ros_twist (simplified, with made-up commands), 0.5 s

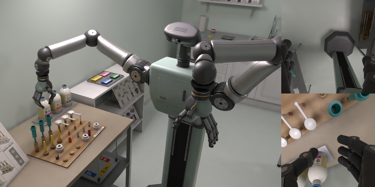R 397 -681 215, 4 -1 -100, 98 -21 4, 36, tips 0 -27 145, 23 26 146, 0 26 146, -23 26 146. L 425 233 421, 0 0 -100, 0 -100 0, 126, tips 0 76 145, 23 -74 147, 0 -74 147, -23 -74 147. Base. Camera 1174 481 940, -75 -49 -44, -56 82 5

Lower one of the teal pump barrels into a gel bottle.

right_twist: {linear: {x: 0.200, y: 0.124, z: -0.001}, angular: {x: 0.00, y: 0.00, z: 0.03}}
right_gripper: {position: 0.035}
right_thumb: {thumb_x: 0.000, thumb_y: 0.000, thumb_z: 0.000}
right_index: {index_x: 0.000, index_y: 0.000, index_z: 0.000}
right_middle: {middle_x: 0.000, middle_y: 0.000, middle_z: 0.000}
right_ring: {ring_x: 0.000, ring_y: 0.000, ring_z: 0.000}
left_twist: {linear: {x: 0.000, y: 0.001, z: 0.000}, angular: {x: 0.00, y: 0.00, z: 0.00}}
left_gripper: {position: 0.126}
left_thumb: {thumb_x: 0.000, thumb_y: 0.000, thumb_z: 0.000}
left_index: {index_x: 0.000, index_y: 0.000, index_z: 0.000}
left_middle: {middle_x: 0.000, middle_y: 0.000, middle_z: 0.000}
left_ring: {ring_x: 0.000, ring_y: 0.000, ring_z: 0.000}
cmd_vel: {linear: {x: 0.000, y: 0.000}, angular: {z: 0.000}}
